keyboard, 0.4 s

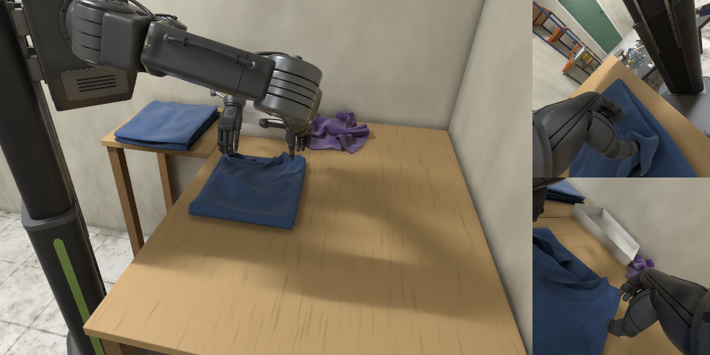R 80 525 955, 2 100 4, 22 -5 98, 41, tips 12 13 104, 18 66 106, 3 66 105, -11 66 102, -23 69 92. L -113 528 997, 1 100 1, 22 -1 98, 41, tips 12 -13 105, 18 -66 105, 3 -66 105, -10 -67 102, -23 -68 92. Base. Camera 612, 0 54 84, 100 0 0

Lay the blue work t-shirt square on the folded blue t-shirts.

R> a6 s9 i9 l2 z8 thumb 0 -3 0 index 0 3 0 middle 0 3 0 ring 0 3 0 little 0 2 0 L> s9 i8 l2 z8 thumb 0 3 0 index 0 -3 0 middle 0 -3 0 ring 0 -3 0 little 0 -3 0
